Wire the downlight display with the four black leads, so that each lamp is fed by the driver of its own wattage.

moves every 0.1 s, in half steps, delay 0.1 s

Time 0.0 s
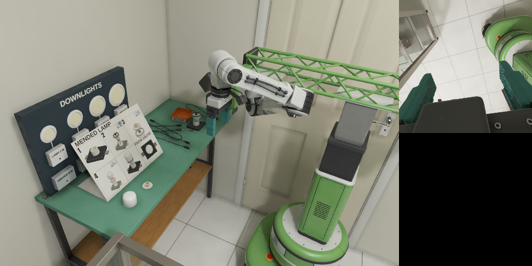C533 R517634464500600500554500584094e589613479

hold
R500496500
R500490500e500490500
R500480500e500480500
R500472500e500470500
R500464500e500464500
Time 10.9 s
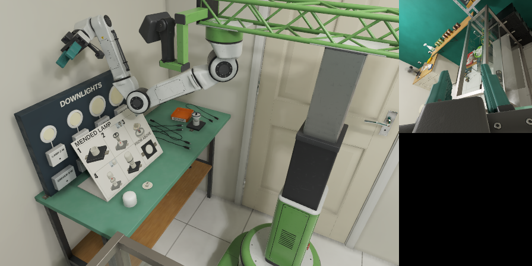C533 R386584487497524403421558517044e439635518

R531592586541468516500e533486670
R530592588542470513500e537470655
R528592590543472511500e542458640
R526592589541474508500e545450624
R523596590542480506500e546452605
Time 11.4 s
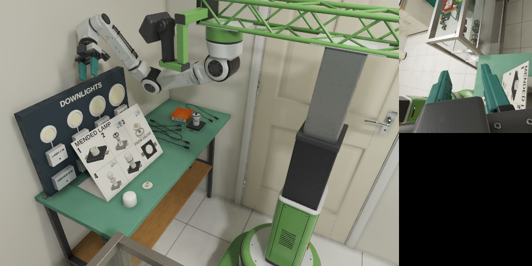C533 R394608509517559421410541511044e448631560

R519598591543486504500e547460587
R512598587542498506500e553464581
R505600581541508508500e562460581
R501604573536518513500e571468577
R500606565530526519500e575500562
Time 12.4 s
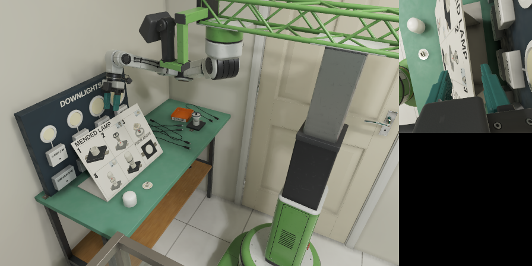C533 R398662540486591460412508548044e482632594

R497554489e512534487
R497528495
hold
hold
hold
R502504492499498502500
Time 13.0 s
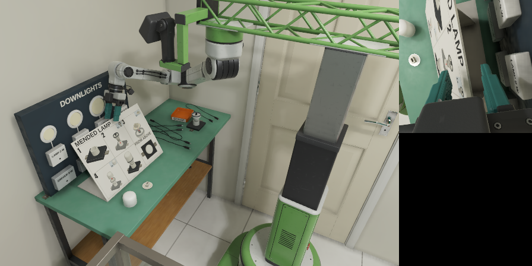C533 R398672539483591461414506550044e485640591

R505512485
R504526478
R501534477501500498482
R502530478498498493500
R511518478493500488500
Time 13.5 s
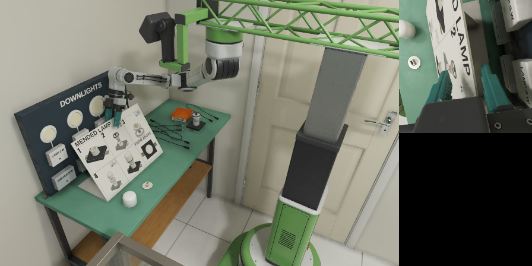C533 R398678534484591461413506549044e486643589

R520502481488500478500
R528488481484500470500
R532480482482500470500
R532480482482500470500
R527484485487500475500
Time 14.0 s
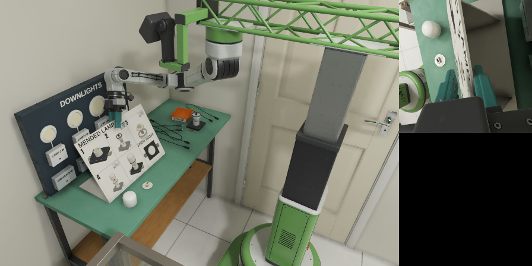C533 R404676529504586449417531547027e482643587

R518488489491500483500
R510492495495500490500
hold
hold
R500500500500498500473
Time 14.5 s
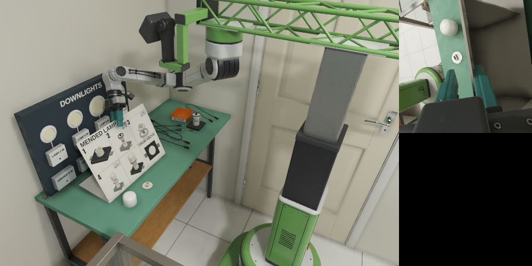C533 R408674527513582444422543545027e480642587

Re499492504
hold
hold
hold
hold
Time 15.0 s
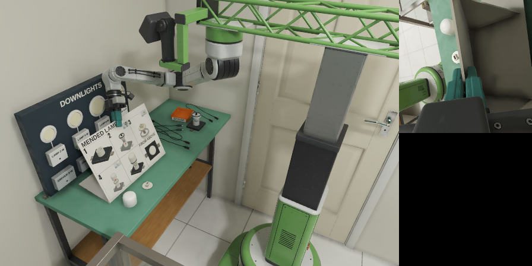C533 R407675527514582444421543544008e480641587

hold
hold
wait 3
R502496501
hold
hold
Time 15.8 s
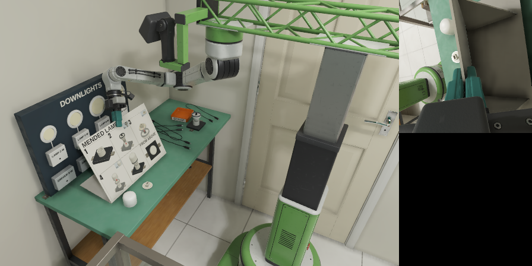C533 R408674527513582444421543544007e480641587

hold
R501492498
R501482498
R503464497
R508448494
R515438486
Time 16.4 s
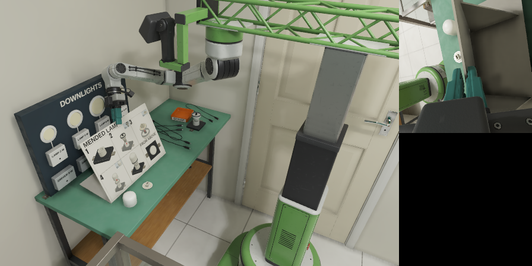C533 R408669527513582444421543544009e480640588

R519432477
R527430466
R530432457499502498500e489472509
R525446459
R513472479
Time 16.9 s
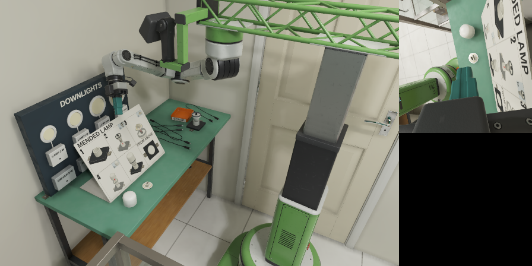C533 R414652519513582444422544545000e478634590

hold
hold
R495506509503500505540
R487514521506500508540
R478524537508500515540
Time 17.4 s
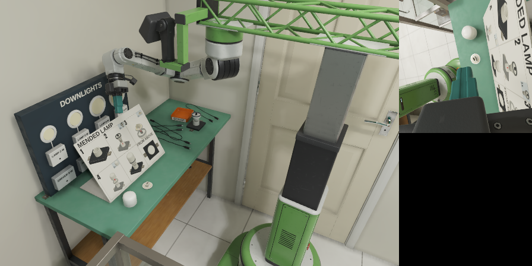C533 R414651518512583445421542545000e477632591

R469532549511500520540
R465536556512500522540
R465538556512500522536
R466540552511500520500
R471540541509500517500
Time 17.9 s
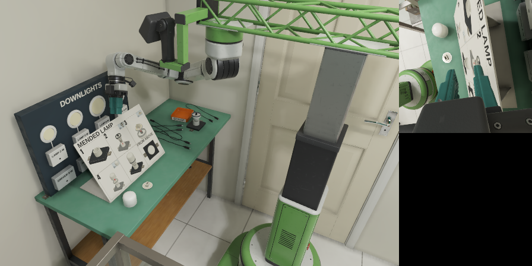C533 R406660532497588453415523548030e482635592

R480544519507500512500e515516498
R488548498504500507500
R494550486
R496548480
R497544476
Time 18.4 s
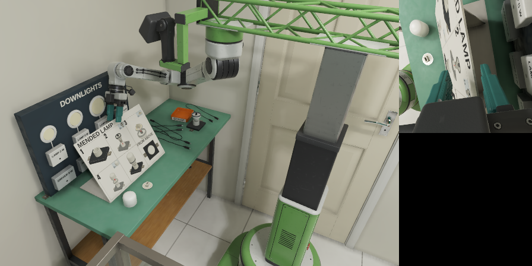C533 R402672534490590457414514549043e485641590

R501540477499500498483
R511526478495500490500
R521508477491500483500
R532490478487500475500
R536482477486500471500
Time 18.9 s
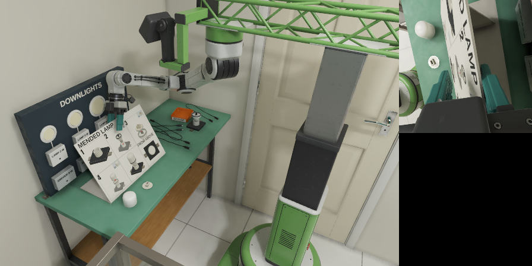C533 R404679528498588452416524548042e484645587

R530480482487500475500
R522486488490500485500
R512492495494500492500
hold
hold
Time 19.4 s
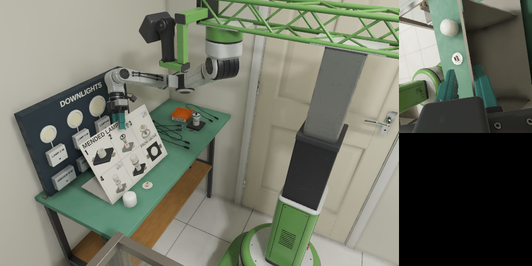C533 R410676524511582444421541545027e483645586

R500500500500500500473
hold
hold
hold
hold
hold
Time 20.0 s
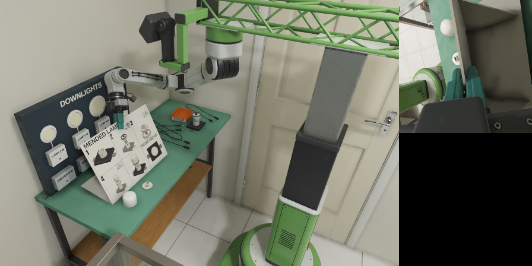C533 R410676524512582444421541545007e482645586

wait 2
R500494500
R500488500e496488507
R500478500
R500468500
R501456498
